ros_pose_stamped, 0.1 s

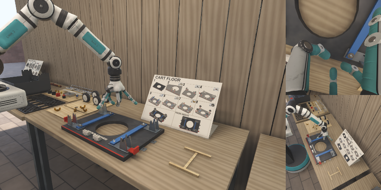R 564 -283 108, 1 -3 -100, 56 83 -1, 34, tips 0 -25 133, 110 -35 132, 14 20 132, -15 20 133, -108 -35 134. Base. Camera -150 -1007 464, 77 57 -28, 60 -80 1
pose: {position: {x: 0.5637, y: -0.2831, z: 0.1083}, orientation: {x: 0.293, y: 0.956, z: -0.010, w: 0.010}}
gripper: {position: 0.0336}
thumb: {thumb_x: 0.0000, thumb_y: -0.0248, thumb_z: 0.1325}
index: {index_x: 0.1095, index_y: -0.0354, index_z: 0.1323}
middle: {middle_x: 0.0145, middle_y: 0.0201, middle_z: 0.1324}
ring: {ring_x: -0.0147, ring_y: 0.0200, ring_z: 0.1326}
little: {little_x: -0.1081, little_y: -0.0351, little_z: 0.1336}
base: {forward: 0.0000, left: 0.0000, turn_left: 0.000}

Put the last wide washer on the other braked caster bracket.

pose: {position: {x: 0.5608, y: -0.2189, z: 0.1086}, orientation: {x: 0.274, y: 0.962, z: -0.007, w: 0.006}}
thumb: {thumb_x: 0.0000, thumb_y: -0.0243, thumb_z: 0.1326}
index: {index_x: 0.1126, index_y: -0.0363, index_z: 0.1291}
middle: {middle_x: 0.0145, middle_y: 0.0202, middle_z: 0.1323}
ring: {ring_x: -0.0147, ring_y: 0.0199, ring_z: 0.1326}
little: {little_x: -0.1117, little_y: -0.0362, little_z: 0.1296}
